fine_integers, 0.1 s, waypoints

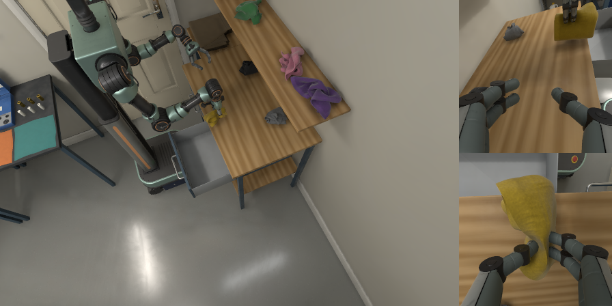R 469 -239 903, 2 10 -99, -4 99 10, 10, tips 0 -4 143, 12 24 146, -12 23 146. L 508 79 961, 35 -74 -57, -92 -17 -34, 44, tips 0 31 145, 12 -30 147, -12 -30 146. Base. Camera 286 -1108 2148, 11 43 -90, 93 -36 -6
46910,-23878,90278,-622,31176,1550,1003,0,-360,14324,1151,2380,14641,-1152,2327,14599,50765,7943,96082,17970,-17895,12383,4435,0,3125,14534,1151,-3017,14656,-1152,-3023,14634,0,0,0

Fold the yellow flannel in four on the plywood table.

46632,-23905,90437,-610,31177,1555,0,0,1262,13369,1152,686,14118,-1151,733,14098,50471,7936,96246,17959,-17852,12379,4506,0,3134,14531,1151,-3027,14650,-1152,-3066,14626,-3196,38,0
